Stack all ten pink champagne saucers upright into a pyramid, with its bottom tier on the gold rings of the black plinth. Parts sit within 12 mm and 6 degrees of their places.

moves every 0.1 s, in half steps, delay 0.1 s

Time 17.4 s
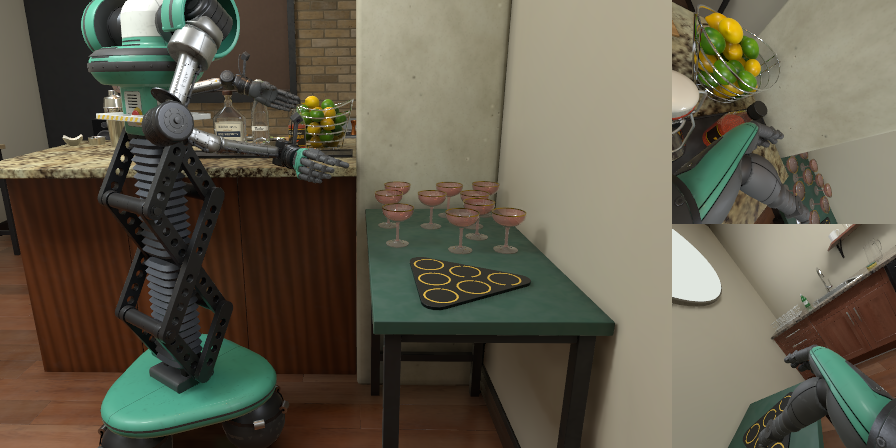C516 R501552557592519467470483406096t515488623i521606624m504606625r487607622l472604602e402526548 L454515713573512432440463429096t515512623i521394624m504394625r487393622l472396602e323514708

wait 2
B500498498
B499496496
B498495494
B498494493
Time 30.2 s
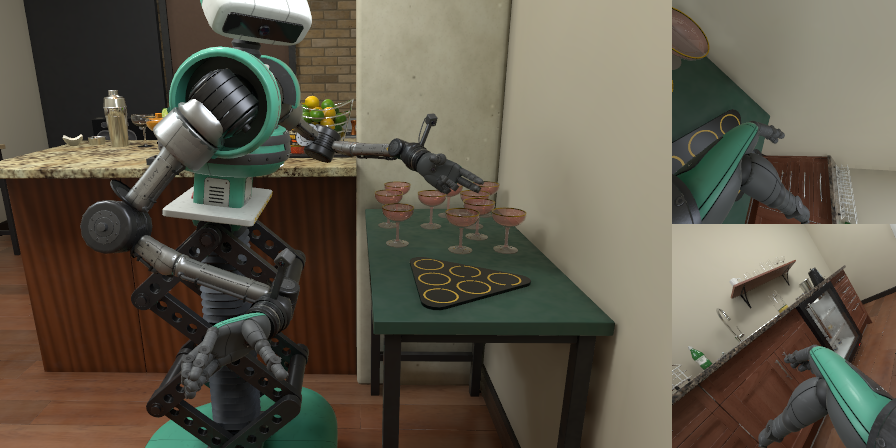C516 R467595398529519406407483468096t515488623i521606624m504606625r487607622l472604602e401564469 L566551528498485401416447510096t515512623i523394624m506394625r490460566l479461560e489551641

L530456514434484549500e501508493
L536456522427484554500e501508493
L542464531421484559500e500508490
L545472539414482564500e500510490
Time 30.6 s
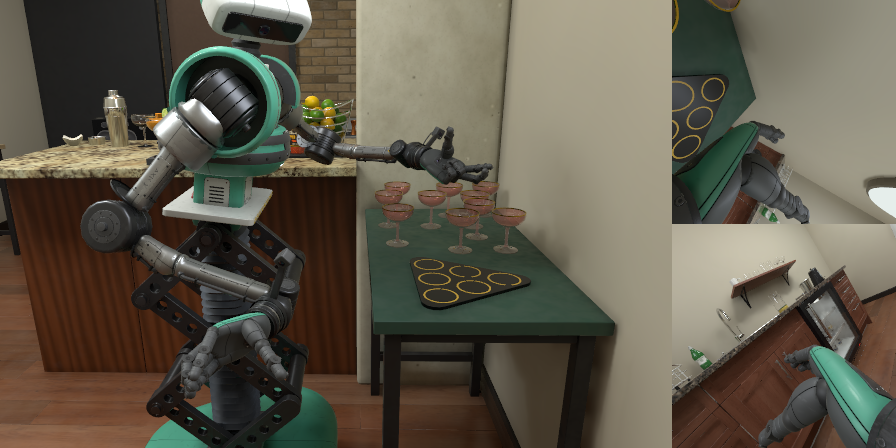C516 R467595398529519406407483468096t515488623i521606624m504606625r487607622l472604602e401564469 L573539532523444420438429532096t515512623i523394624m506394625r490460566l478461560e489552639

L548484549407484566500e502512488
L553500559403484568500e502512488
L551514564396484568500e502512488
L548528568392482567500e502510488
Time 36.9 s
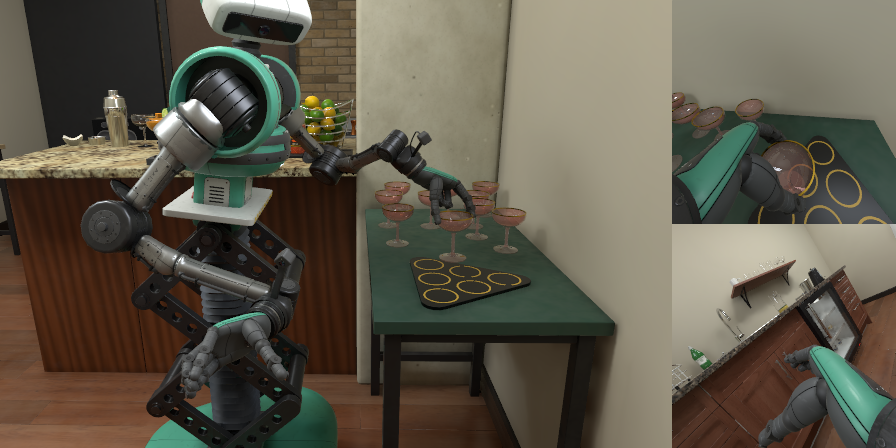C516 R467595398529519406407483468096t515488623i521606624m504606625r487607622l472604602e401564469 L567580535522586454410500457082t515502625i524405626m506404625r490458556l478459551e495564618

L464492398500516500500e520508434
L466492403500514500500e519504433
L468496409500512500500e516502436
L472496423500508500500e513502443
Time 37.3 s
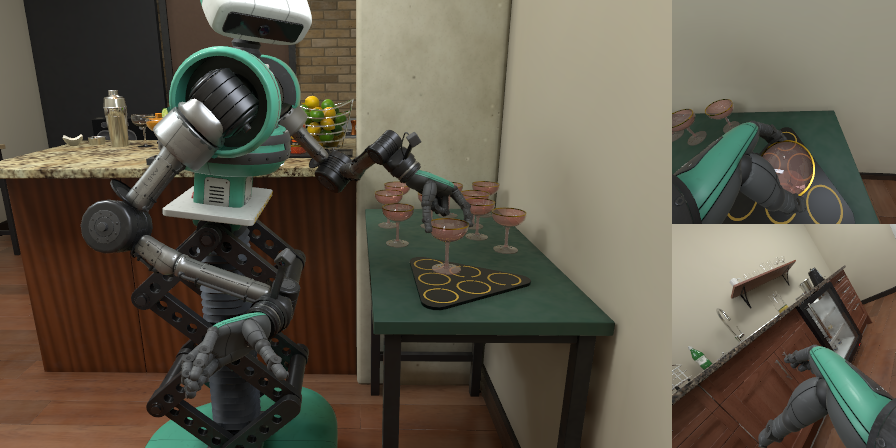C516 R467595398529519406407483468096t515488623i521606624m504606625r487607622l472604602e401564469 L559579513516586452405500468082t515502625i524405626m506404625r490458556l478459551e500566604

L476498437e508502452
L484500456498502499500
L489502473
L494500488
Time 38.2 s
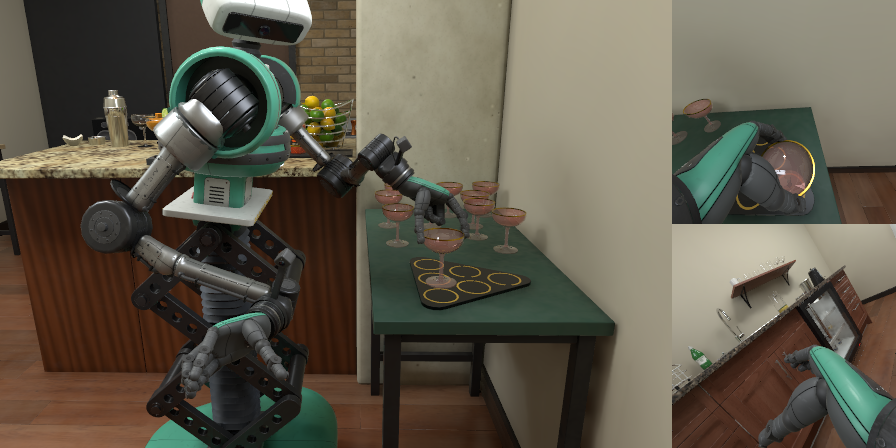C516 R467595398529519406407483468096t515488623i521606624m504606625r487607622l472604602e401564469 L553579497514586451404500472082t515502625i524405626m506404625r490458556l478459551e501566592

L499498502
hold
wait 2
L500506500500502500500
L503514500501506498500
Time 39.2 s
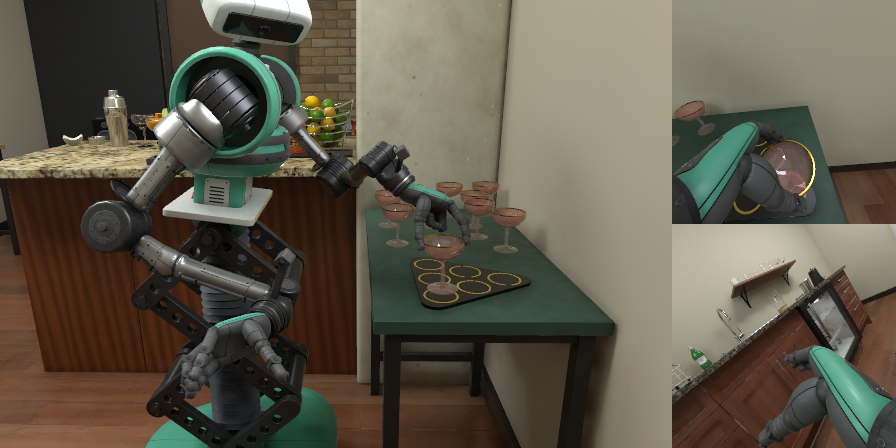C516 R467595398529519406407483468096t515488623i521606624m504606625r487607622l472604602e401564469 L554583497514586451403503478082t516502625i524405626m506404625r490457556l478459551e501567594

L500518500
L500518500
L500512500
L502508501t499486501m501507500
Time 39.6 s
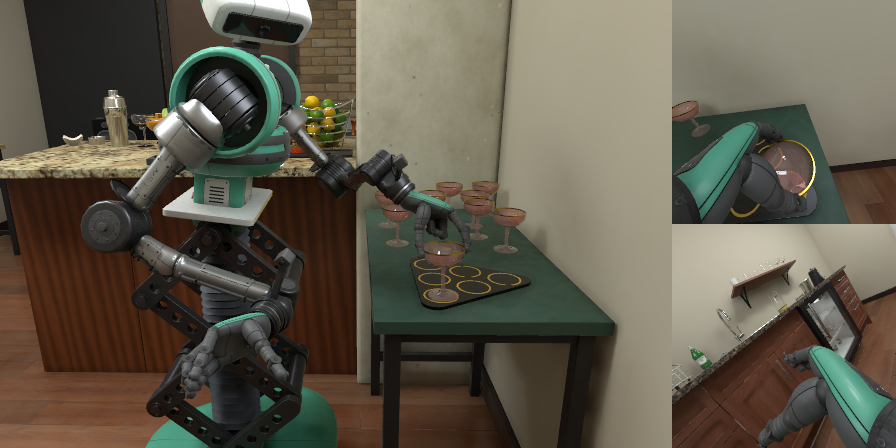C516 R467595398529519406407483468096t515488623i521606624m504606625r487607622l472604602e401564469 L554587497514586451402504480082t517501625i524405626m506404625r490457556l478459551e500567595

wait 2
Lt498489501i499507500m501505500
Lt499496500i499502500m500502500
L499504502t500501500i500499500m500499500
Lt500501500m500499500
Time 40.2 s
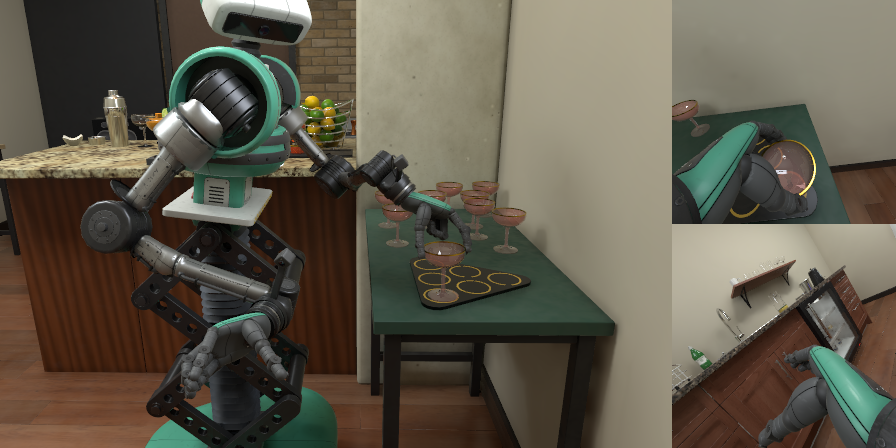C516 R467595398529519406407483468096t515488623i521606624m504606625r487607622l472604602e401564469 L554587497513586451402504480083t517502624i524404625m506404625r490457556l478459551e499568596

Lt500502500i500499500m500498500
Lt500502500i500498500m500497500
Lt500505500i500496501m500494500r500501501l500501501
Lt499505500i500494500m500494500r500502504l501502503
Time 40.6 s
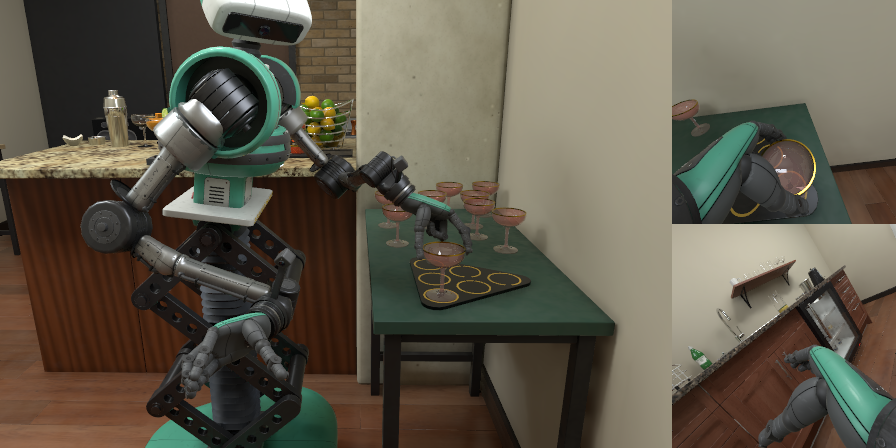C516 R467595398529519406407483468096t515488623i521606624m504606625r487607622l472604602e401564469 L554587497513586451402504480089t517505624i524401625m506401625r490457556l478459551e499568596

Lt498504499r500501503l501502505
L500498500r500501506
L502490501t499503499i499498499m500497500r500501505
L502480507r500501505l500500502
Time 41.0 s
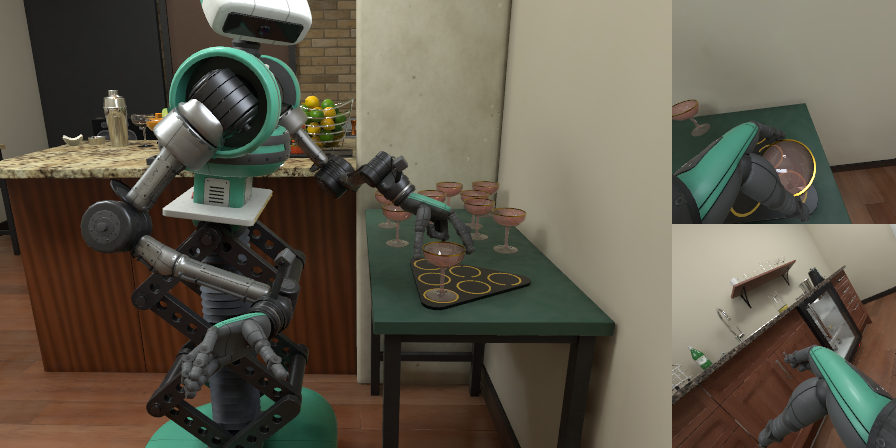C516 R467595398529519406407483468096t515488623i521606624m504606625r487607622l472604602e401564469 L554587497513586451402504480096t515510624i524396625m506396625r490459562l478461556e499568596

L506472521r500500502e509488518
L515470538r500500502l500500502e509486533
L522470559e503488547
L528476577500498500500l501500502e498488560
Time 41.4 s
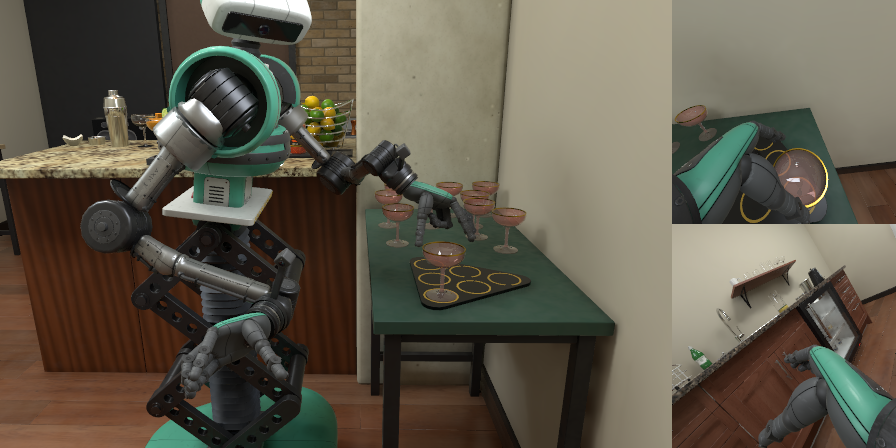C516 R467595398529519406407483468096t515488623i521606624m504606625r487607622l472604602e401564469 L557581503514586451402504480096t515512623i523398626m506393625r490460566l478461558e501566599

L534480592499496502500e493486569
L536484599499492502500e486484571
L536488602500488500500e483484569
L536490602500486500500e479482563
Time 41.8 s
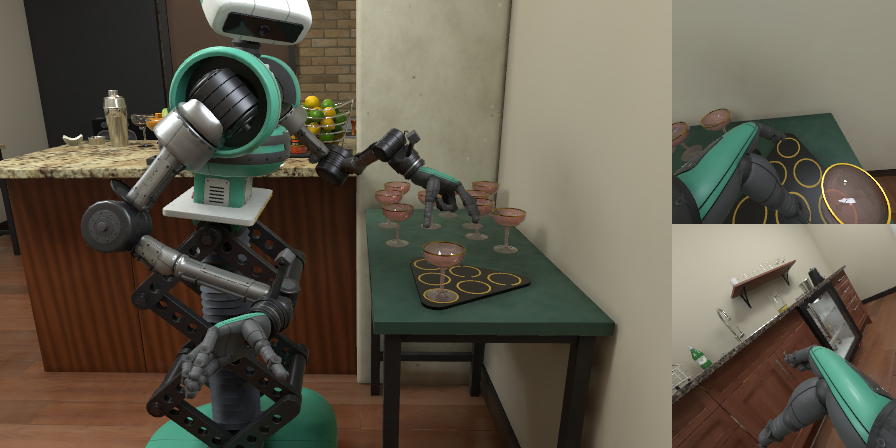C516 R467595398529519406407483468096t515488623i521606624m504606625r487607622l472604602e401564469 L564577524516586451403504476096t515512623i523398626m506393625r490460566l479461559e499563614

L536492602499484502500e478482559
L537490600499482502500e479480555
L536492602500482500500
L536494602500482500500
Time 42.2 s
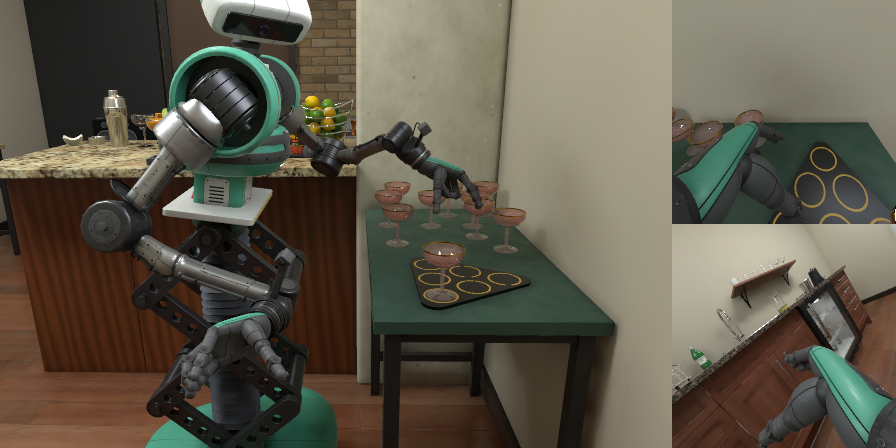C516 R467595398529519406407483468096t515488623i521606624m504606625r487607622l472604602e401564469 L573575546521586453407503464096t515512623i523398626m506393625r490460566l479461559e495559627

L536494602499482502500
L536492602499482502500
L536494602500480500500e483474537
L536496602502480501500e485472534
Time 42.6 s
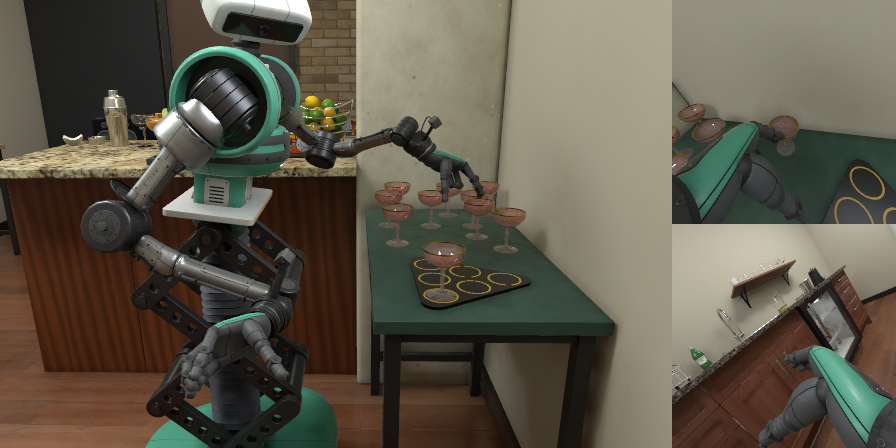C516 R467595398529519406407483468096t515488623i521606624m504606625r487607622l472604602e401564469 L581574568526586456412502452096t515512623i523398626m506393625r490460566l479461559e489554637

L536496599499482502500i501496499e486476530
L536498602499482502500e485480524
L536502602500482500500e488482521
L536502602500482500500e492482516
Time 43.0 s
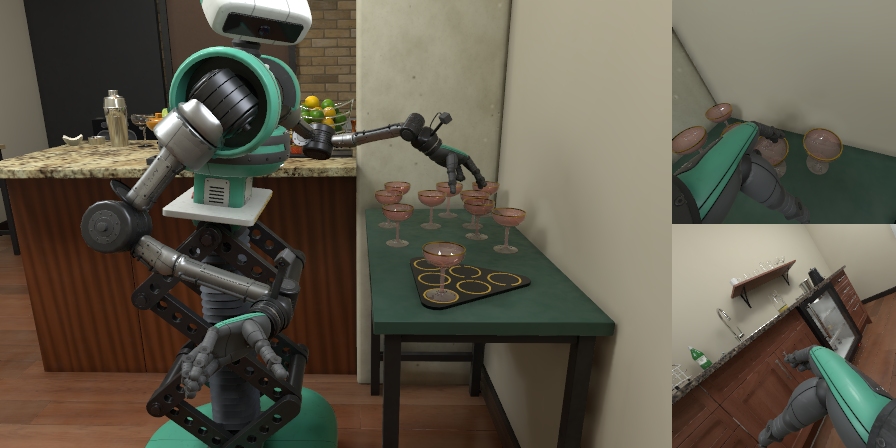C516 R467595398529519406407483468096t515488623i521606624m504606625r487607622l472604602e401564469 L589574590531586459420501440096t515512623i524395624m506393625r490460566l479461559e486549643

L534506600500482500500e494486513
L536506599500484500500e497486510
L534512595500488500500
L532512588500492500500
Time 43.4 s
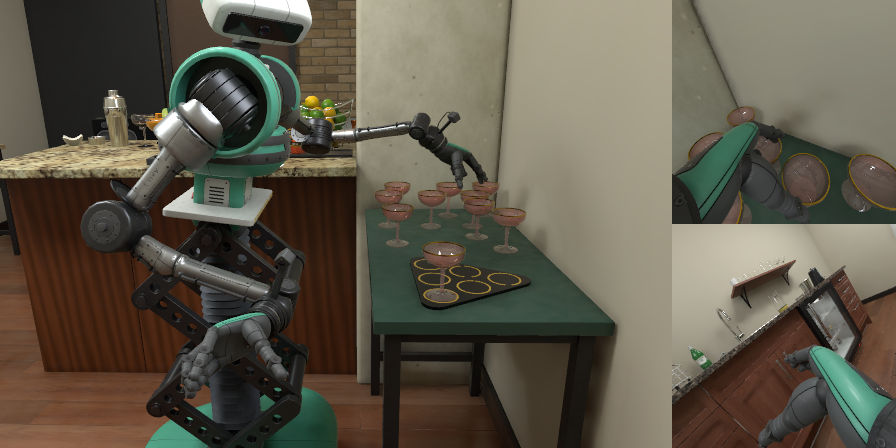C516 R467595398529519406407483468096t515488623i521606624m504606625r487607622l472604602e401564469 L598575612536586463428500431096t515512623i524394624m506393625r490460566l479461559e485546647

L525512574
L522510559500496500500
L514508543
L510504526
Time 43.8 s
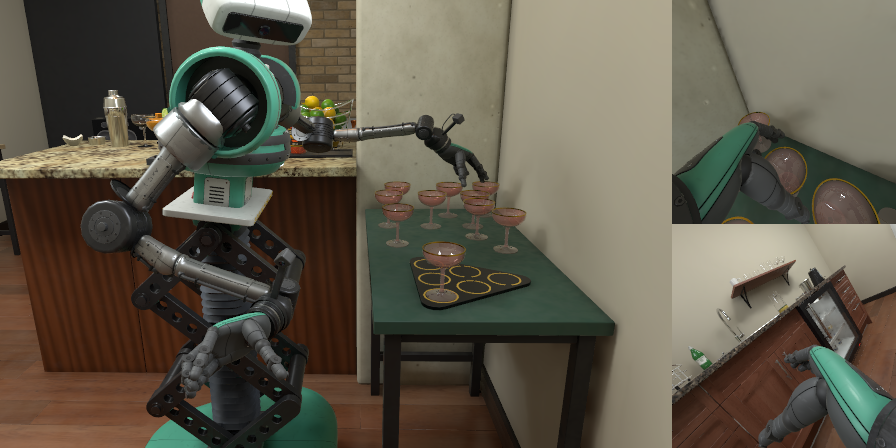C516 R467595398529519406407483468096t515488623i521606624m504606625r487607622l472604602e401564469 L604578627536586464430499428096t515512623i524394624m506393625r490460566l479461559e485544647

L504502514
hold
hold
hold
hold
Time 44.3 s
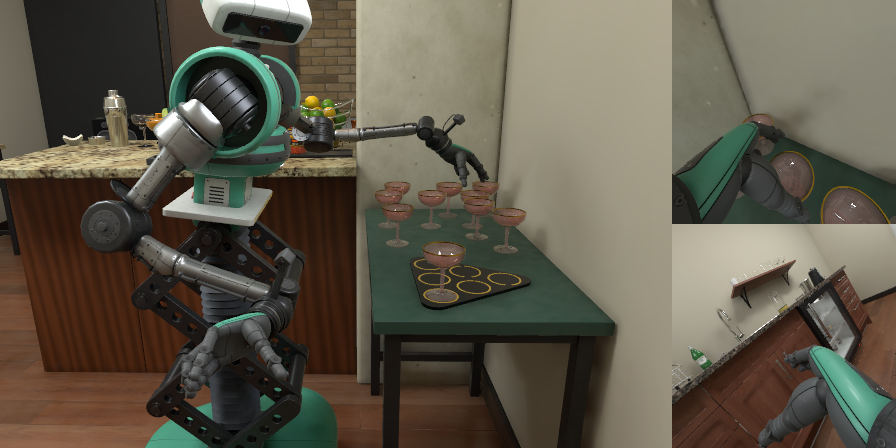C516 R467595398529519406407483468096t515488623i521606624m504606625r487607622l472604602e401564469 L604578630537586464430500428096t515512623i524394624m506393625r490460566l479461559e486544647

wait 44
L500508500
L502520501502500501500
L503530500
L501532498503500500500
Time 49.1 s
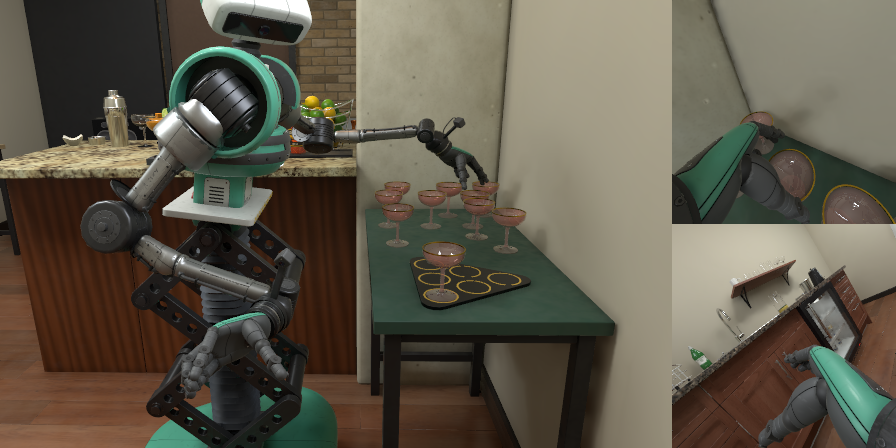C516 R467595398529519406407483468096t515488623i521606624m504606625r487607622l472604602e401564469 L605581630536586465430500428096t515512623i524394624m506393625r490460566l479461559e486545646

L498530499
L500526500t500493501i500505501m500503500
L500520500t500487501i500511501m500509500
L500512500t500486501i500514501m500512500
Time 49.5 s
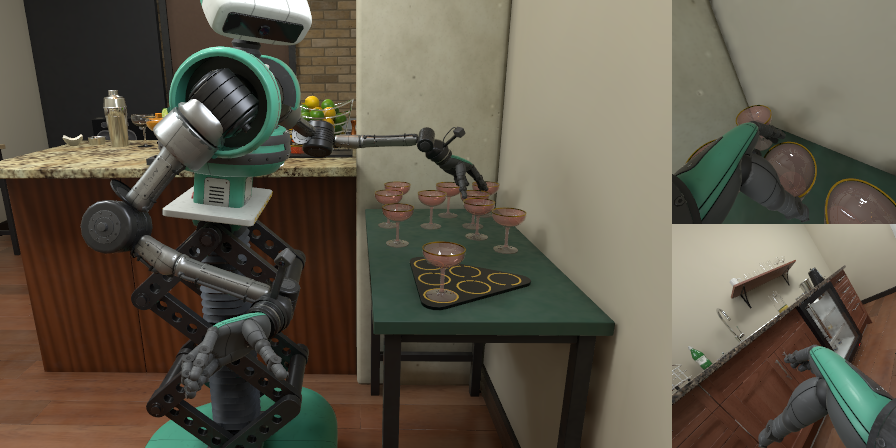C516 R467595398529519406407483468096t515488623i521606624m504606625r487607622l472604602e401564469 L605588630536586465430501428096t515508624i524398625m506395625r490460566l479461559e486547645

Lt500494500i500510500m500512500
L500502500t500496501i499501500m500499500
Lt500489501i499503501m500500501r500500498l500500498
Lt500481502i499506502m500503501r500500497
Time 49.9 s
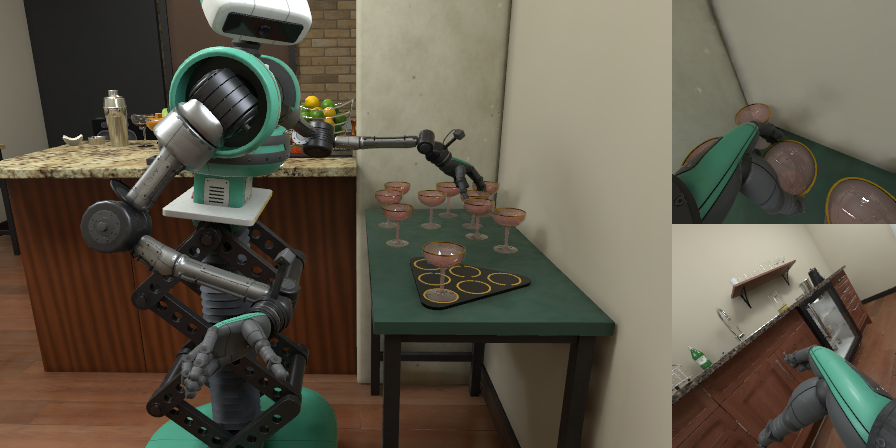C516 R467595398529519406407483468096t515488623i521606624m504606625r487607622l472604602e401564469 L605588630537586465430501428085t516503624i524403625m506403625r490460566l479461559e486548645

Li499509502m500506500r500500497l501500497
Lt499483500i499512501m500509499r500500497
Lr500500497l501499498
Li499511501m500508500r500500497l501499498
L500500500m500507500r500500497l500500498
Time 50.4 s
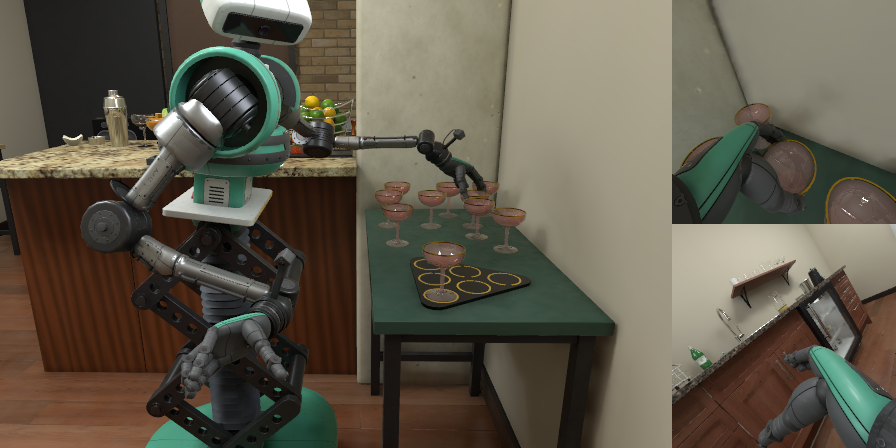C516 R467595398529519406407483468096t515488623i521606624m504606625r487607622l472604602e401564469 L605589630537586465430501428082t516501624i524404625m506403625r490460562l479460555e486548645

L498498499l500500498
L500492500t500482501r500499497l500500498
L500478500
L500462500
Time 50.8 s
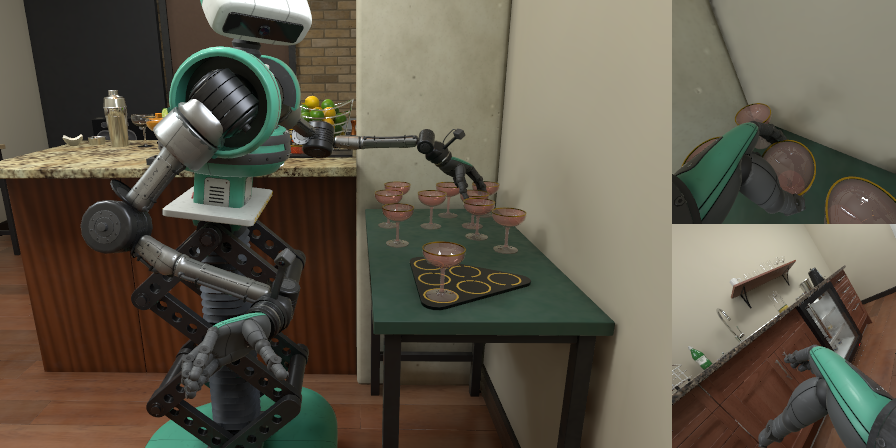C516 R467595398529519406407483468096t515488623i521606624m504606625r487607622l472604602e401564469 L605588630536587466430501428082t515501624i524404625m506403625r490460558l479460553e486547645

L500446500r500499499l500499499e503476513
L500430500500502500500
L500410500500506500500
L500400497500508500500r500499499l500499499
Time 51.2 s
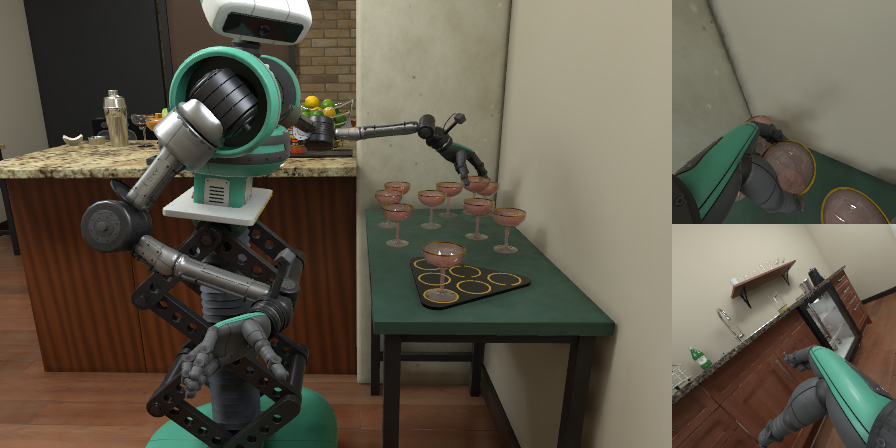C516 R467595398529519406407483468096t515488623i521606624m504606625r487607622l472604602e401564469 L605575630536587465430501429082t515501624i524404625m506403625r490459557l478459552e486543647

L497396485500512500500
L494400467497516500500
L490420440497520500500
L486446416500524500500
